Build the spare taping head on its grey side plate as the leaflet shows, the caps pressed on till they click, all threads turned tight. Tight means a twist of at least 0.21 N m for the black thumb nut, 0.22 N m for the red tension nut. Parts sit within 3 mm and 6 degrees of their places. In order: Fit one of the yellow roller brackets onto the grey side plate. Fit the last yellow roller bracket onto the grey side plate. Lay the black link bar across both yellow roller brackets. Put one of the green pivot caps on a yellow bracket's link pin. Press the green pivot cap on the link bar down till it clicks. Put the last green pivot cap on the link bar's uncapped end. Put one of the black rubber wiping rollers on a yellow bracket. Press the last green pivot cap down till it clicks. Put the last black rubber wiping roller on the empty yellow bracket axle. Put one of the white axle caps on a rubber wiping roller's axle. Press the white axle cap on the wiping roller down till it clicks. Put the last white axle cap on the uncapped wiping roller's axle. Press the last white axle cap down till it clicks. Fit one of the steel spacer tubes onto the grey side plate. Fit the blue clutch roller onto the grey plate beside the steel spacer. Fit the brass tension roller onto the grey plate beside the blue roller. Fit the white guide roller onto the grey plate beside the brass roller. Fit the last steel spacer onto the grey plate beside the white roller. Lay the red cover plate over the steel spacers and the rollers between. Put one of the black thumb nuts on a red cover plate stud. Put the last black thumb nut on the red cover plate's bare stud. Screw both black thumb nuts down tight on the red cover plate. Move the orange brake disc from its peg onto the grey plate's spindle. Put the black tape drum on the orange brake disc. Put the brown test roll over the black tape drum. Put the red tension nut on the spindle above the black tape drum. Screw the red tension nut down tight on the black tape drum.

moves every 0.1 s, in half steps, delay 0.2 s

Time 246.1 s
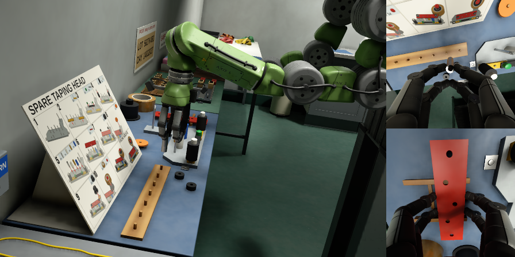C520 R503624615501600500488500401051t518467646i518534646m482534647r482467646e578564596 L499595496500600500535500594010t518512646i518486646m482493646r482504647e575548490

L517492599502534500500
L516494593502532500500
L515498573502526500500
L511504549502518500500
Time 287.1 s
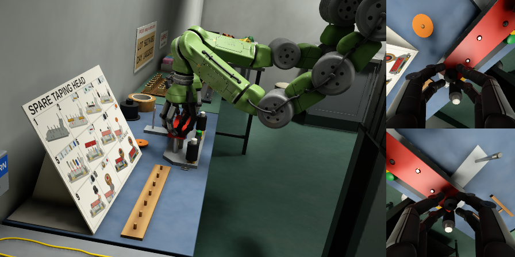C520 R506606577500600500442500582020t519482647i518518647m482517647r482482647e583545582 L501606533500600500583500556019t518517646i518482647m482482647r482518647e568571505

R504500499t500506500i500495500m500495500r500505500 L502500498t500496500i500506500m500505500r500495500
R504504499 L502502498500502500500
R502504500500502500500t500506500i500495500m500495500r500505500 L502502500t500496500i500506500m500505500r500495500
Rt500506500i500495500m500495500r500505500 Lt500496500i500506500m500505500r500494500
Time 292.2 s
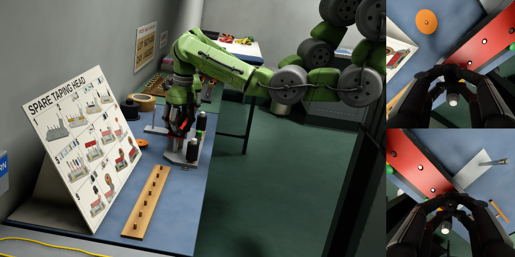C520 R506607577500600500434500575000t519495647i518506647m482504646r482497645e579571582 L501607533500600500577500564000t519507646i518495647m482498644r482505646e572554503

Rt499491499i500507499m500510500r500489501 L502492500t500508500i500492499m500488501r500509500
Rt499488500i500511500m500514501r500485502 Lt500511501i500488500m500485502r500513501
Rt499488500i500511501m500515501r500485502 Li500487501m500484502r500513501
R504498499500492500500t500493500m500509501r500489501 L504500499500492500500i500492501m500489502
R502498500500454500500t500498500i500503500m500503500r500496500 L502502500500454500500i500497500m500496500r500503500
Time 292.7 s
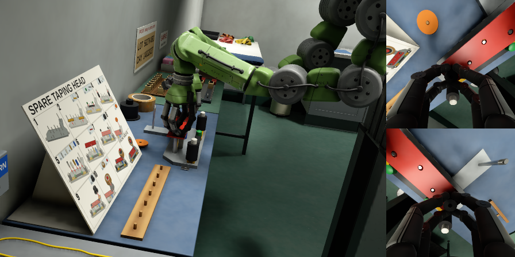C520 R506607577500600500434500575002t519491646i518509645m482508645r482493645e579571582 L501607533500600500576500565003t519511646i518492646m482493645r482509646e572553503

R502498500500412500500r500501500 L502500500500414500500m500501500r500499500
R502500500500394500500m500499500r500502500 L502498500500396500500m500502500
R504500499500392500500 L504498499500392500500r500499500
R504498499500392500500 L504498499500392500500
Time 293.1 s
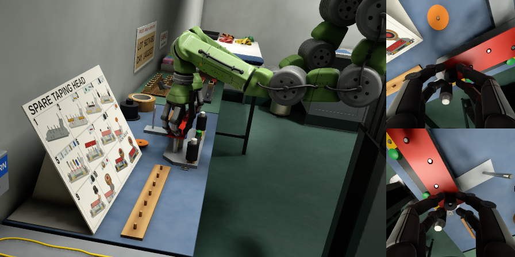C520 R506606577500600500413500549020t518482647i518518646m482518646r482481647e579570582 L501606533500600500551500586020t519518647i518482646m482481646r482519646e572555504

R502498500500390500500 L504500499500390500500
R502498500500392500500 L502500500500390500500
R502498500500392500500 L500498500500390500500
R502498500500392500500 L502498500500392500500
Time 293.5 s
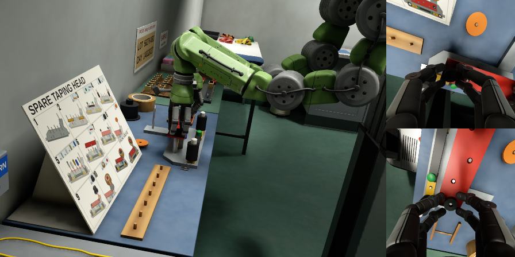C520 R506607577500600500405500469020t518482647i518518646m482518646r482482647e580568582 L501606533500600500472500596020t519518647i518482646m482482647r482518646e571558504

R502498500500390500500 L504500499500392500500
R504498499500390500500 L502498500500392500500
R504498499500392500500 L502498500500392500500
R502498500500392500500 L502498498500390500500
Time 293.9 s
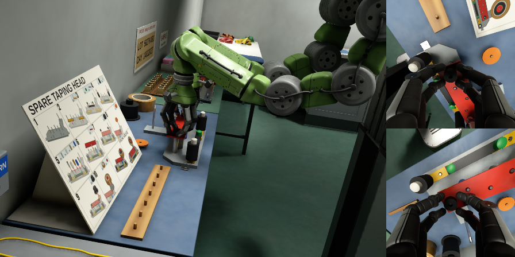C520 R506607577501600500458500409020t518482647i518518646m482518646r482482647e580565582 L501607533500600500410500544020t519518647i518482646m482482647r482518646e571561504

R502498500498392500500 L502498500500390500500
R502498500500390500500 L502500500500390500500
R502498500500390502500 L502498500500392500500
R502498500500392502500 L502498500500392500500
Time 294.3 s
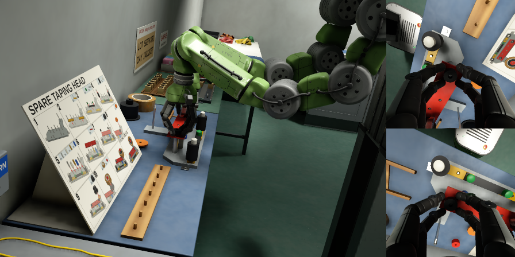C520 R506606577500600500528500404020t518482647i518518646m482518646r482482647e581562582 L501606533500600500403500474020t519518647i518482646m482482647r482518646e570564504

R504500499500392500500 L502498500500392500500
R502498500500392500500 L504498499500392498500
R502498500500392500500 L502498500500392500500
R502498500500392500500 L502500500500392500500
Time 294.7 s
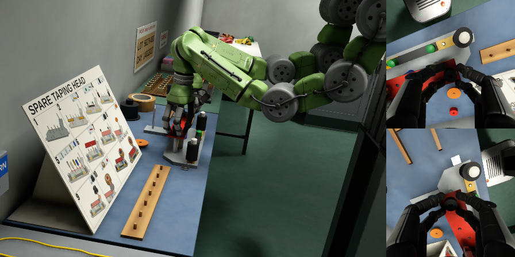C520 R506606577500600500594500465020t518482647i518518646m482518646r482482647e582559582 L501606533500600500463500407020t519518647i518482646m482482647r482518646e569567505

R502498500500392500500 L502498500502392500500
R504498499500392500500 L502498498500392500500
R504498499498390500500 L502498498500392500500
R502498500498390502500 L502498500500392500500
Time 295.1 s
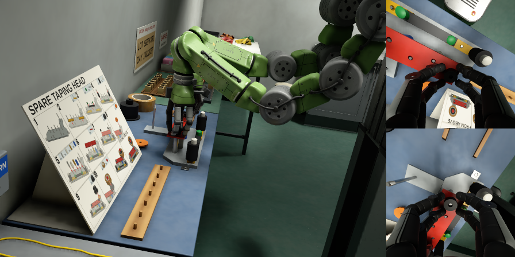C520 R506606577501600500590499545020t518482647i518518646m482518646r482482647e582556582 L501606533500600500542500409020t519518647i518482646m482482647r482518646e568569505

R502500500500392502500 L504498499500390500500
R502500500500392500500e500458500 L504498499500390500500
R502498500500392500500 L502498500500392500500
R502498500500392500500 L502498500500392500500
